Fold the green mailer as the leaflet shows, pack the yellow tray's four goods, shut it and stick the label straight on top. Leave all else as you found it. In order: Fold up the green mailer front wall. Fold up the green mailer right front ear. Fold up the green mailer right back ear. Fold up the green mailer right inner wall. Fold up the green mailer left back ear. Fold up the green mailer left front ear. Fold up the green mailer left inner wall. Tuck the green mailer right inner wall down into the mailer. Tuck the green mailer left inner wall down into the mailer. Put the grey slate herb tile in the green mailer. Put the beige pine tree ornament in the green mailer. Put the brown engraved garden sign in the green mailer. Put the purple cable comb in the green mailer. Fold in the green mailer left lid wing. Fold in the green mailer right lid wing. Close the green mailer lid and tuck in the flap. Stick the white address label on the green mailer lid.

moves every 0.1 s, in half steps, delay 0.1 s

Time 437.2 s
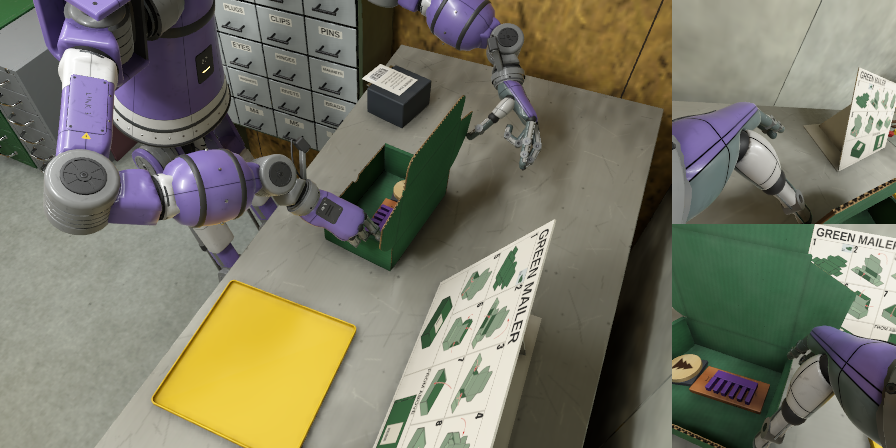C551 R500708415523591534584499445074t517485622i516606624m506543575r490540566e406639379 L571695453445556439423493563096t515512623i524394624m506393626r490460566e520648537

Rt495506502
Ri499499500
L502496501
Rt495506501
Rt494507502 L502496501
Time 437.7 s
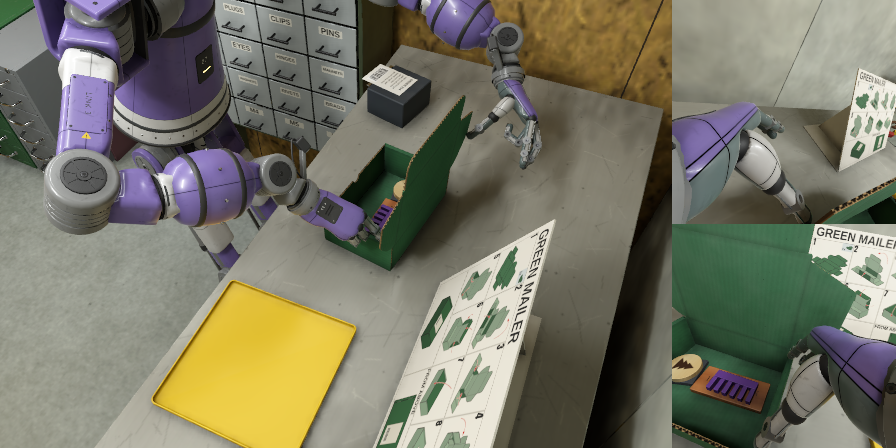C551 R500708416523591534583500445074t517486622i516607623m506543575r490540566e406639379 L571694453445557439422493563096t515512623i524394624m506393626r490460566e520648538

Ri499498501
Rt494508502
hold
Ri499497500 L493500506
Rt494508502 L472502518501500498500
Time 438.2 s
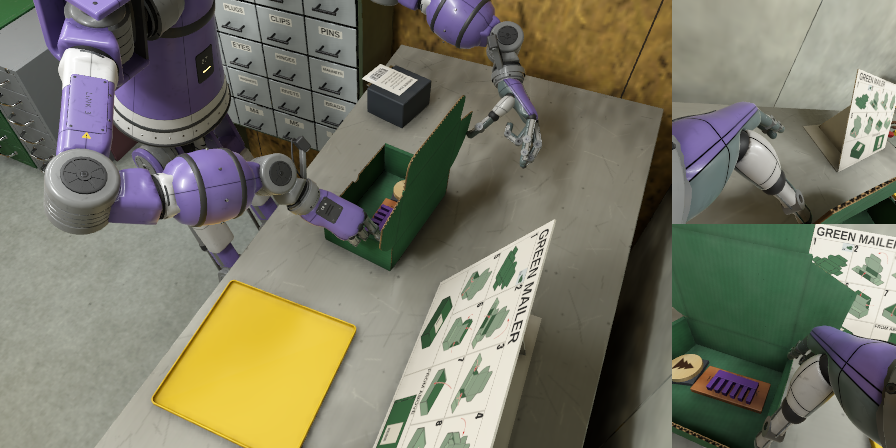C551 R500708416523591535583500445073t516486623i515606623m506543575r490540566e406639379 L571694453445557438423493563096t515512623i524394624m506393626r490460566e520648538

Rt493509502 L452502529502496495500
Ri499496501 L439500527501488489500
Ri499494502 L437496517500484487500
Rt493510502i499491503 L445492499498484486500
Ri499490503 L455488482498484486500t502503499
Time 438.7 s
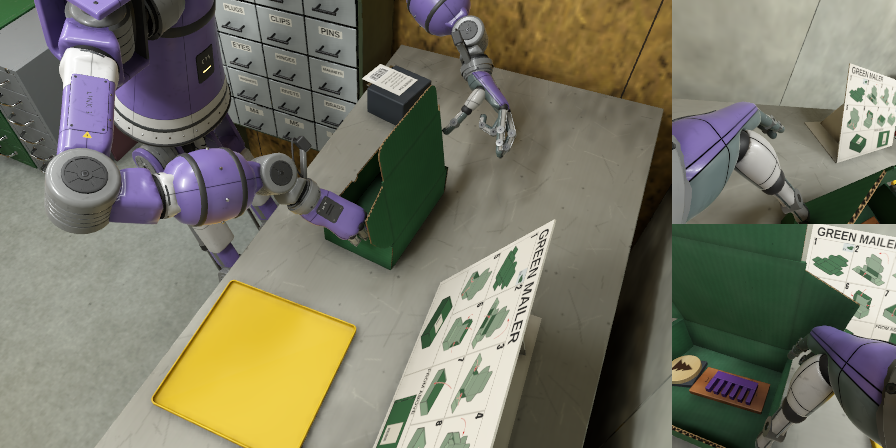C551 R500708416523591535584500445073t515486622i515605623m506543575r490540566e406639379 L559693459456562435417499556096t513510623i524394624m506393626r490460566e518645560

Ri499489503 L459490475498484486500
Rt494511503i499488503 L468488470494486489500t504502500
Ri499488503 L481488469493488492500
Rt495513503i499487503 L491490472494488493500t505501500
L495492473495488491500
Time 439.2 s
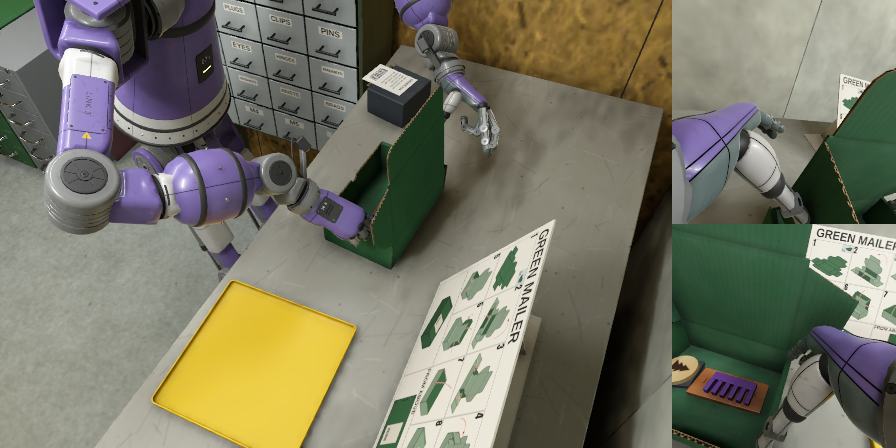C551 R500708416524591534583499445073t514486622i515603624m506543575r490540566e406639379 L551690453471562427411511544096t513513623i524394624m506393626r490460566e521628560

L500492461495482487500t505500500
Rt496514503 L508492444492476483500t505499500e512486435
Ri500489502 L523496440490474482500e509520442
Rt496514503 L534504445490474482500t505497501e505544452
L533502462492482488500t504498501e502536468
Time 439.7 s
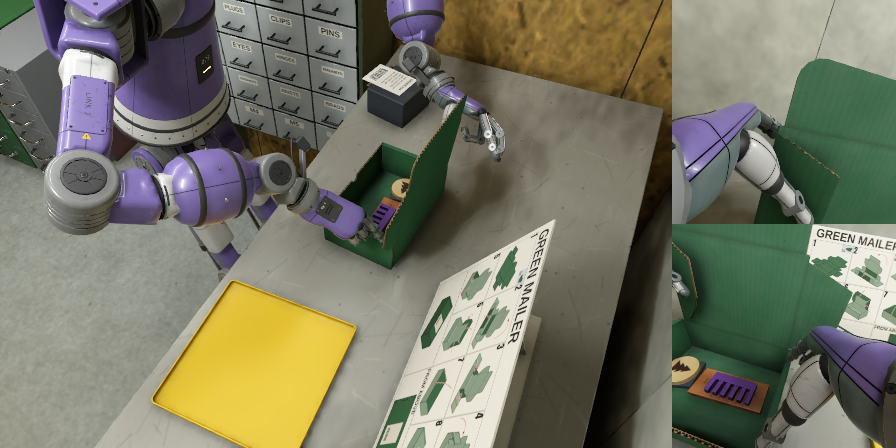C551 R500708416524591534583499445071t515486622i516602625m506543575r490540566e406639379 L554689442492558419407525527096t517515621i524394624m506393626r490460566e524623546

Rt495515503 Lt503499500e500518487
L491498511502502501500t502500500
L467496540505508504500t500499500
Rt494514503 L468500560507514510500t498499500
Rt494513503 L485504568509520515500t499499500
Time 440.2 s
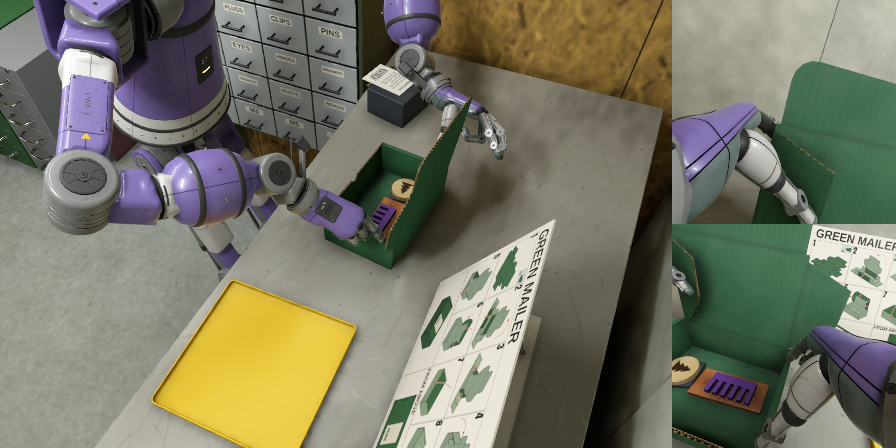C551 R500708416524591534583499445071t516486622i516601625m506543575r490540566e405639379 L552688444494558419407526525096t519517620i524394624m506393626r490460566e524626547

Rt494512502 L509506561510522518500t498499500
Rt494511502 L529508553510524516500t497498502
L530510540510518511500t497496503
Rt494510502 L518508524
Rt493510502
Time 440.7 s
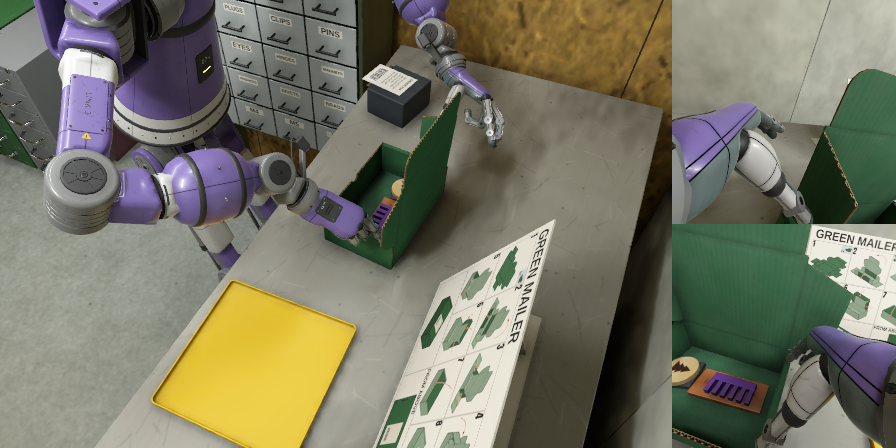C551 R500708416524591534583499445071t515486622i515601625m506543575r490540566e405639379 L555690458474563427410512543096t515513623i524394624m506393626r490460566e520629564

R497520501499500502500
Rt493509501
hold
Ri499491502
L502502496
Rt494508501 L502504496
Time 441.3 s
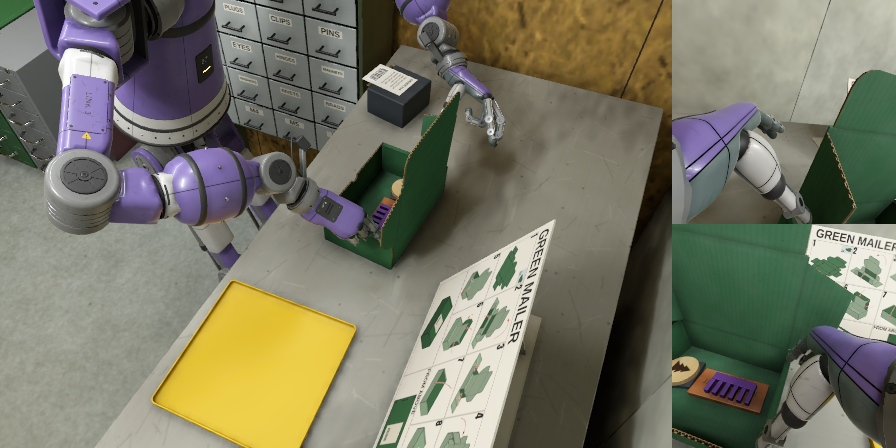C551 R500708416524591534583499445071t515486622i515601625m506543575r490540566e406639379 L555690459474563427410512543096t515513623i524394624m506393626r490460566e520630565

Rt494507501
hold
hold
Rt493507500
hold
hold
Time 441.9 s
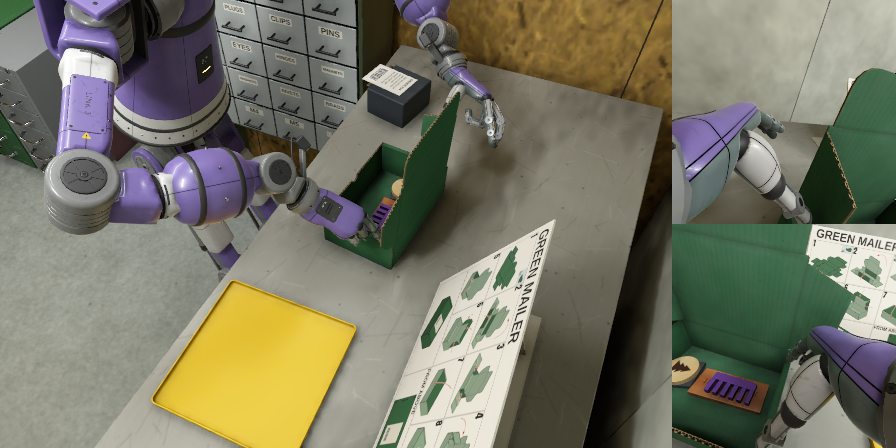C551 R500708416524591534583499445071t515486622i515601625m506543575r490540566e406639379 L555690458474563427410512543096t515513623i524394624m506393626r490460566e520630564

Rt492507501
Rt493507501 L501502498
Rt494507501
Rt495507501
Rt497506501
Rt498506501
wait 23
Ri498491502
hold
hold
hold
